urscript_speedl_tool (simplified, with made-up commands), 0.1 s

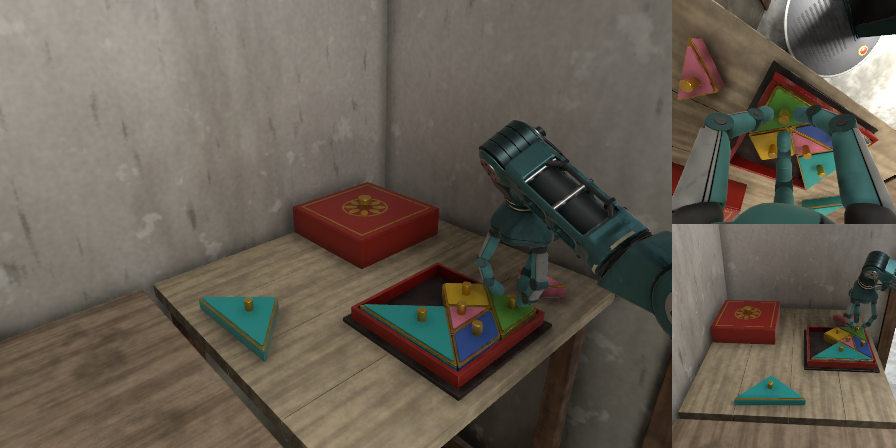R 262 419 641, -2 100 1, -75 -1 -66, 29, tips 0 -24 152, 18 11 152, -20 11 152. Base. Camera 489, -1 42 91, 100 3 0

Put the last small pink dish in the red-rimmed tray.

speedl(in_tool([-0.017, -0.109, -0.038, 0.03, 0.03, -0.36]), a=5)
rq_move(191)
set_thumb([0.000, 0.000, 0.000])
set_index([0.000, 0.000, 0.000])
set_middle([0.000, 0.000, 0.000])
set_base([0.000, 0.000, 0.00])
